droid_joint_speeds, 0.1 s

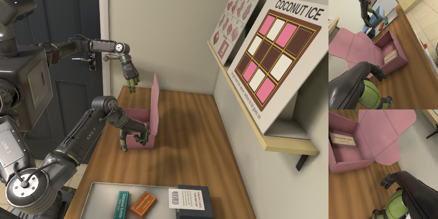R joints 60 52 -51 121 57 -81 23, 473 -186 142, 9 -13 -99, 84 54 0, 61, tips 15 9 124, 24 84 125, 6 85 126, -10 40 66, -21 39 60. L joints 77 73 -72 104 109 -63 -54, 461 291 146, 21 4 -98, -23 97 0, 45, tips 15 -17 124, 23 -77 126, 7 -77 125, -10 -40 66, -21 -39 59. Torso joints 410. Base. Camera 445 -849 706, 16 84 -51, 99 -13 10

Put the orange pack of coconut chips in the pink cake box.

[-0.07, 0.12, 0.01, 0.00, -0.46, -0.44, 0.83, 0.36, 0.000, 0.000, 0.000, 0.000, 0.000, 0.000, 0.000, 0.000, 0.000, 0.000, 0.000, 0.000, 0.000, 0.000, 0.000, 0.00, 0.00, 0.00, 0.00, 0.00, 0.00, 0.00, 0.53, 0.000, 0.000, 0.000, 0.000, 0.000, 0.000, 0.000, 0.000, 0.000, 0.000, 0.000, 0.000, 0.000, 0.000, 0.000, 0.000, 0.000, 0.000, 0.00]
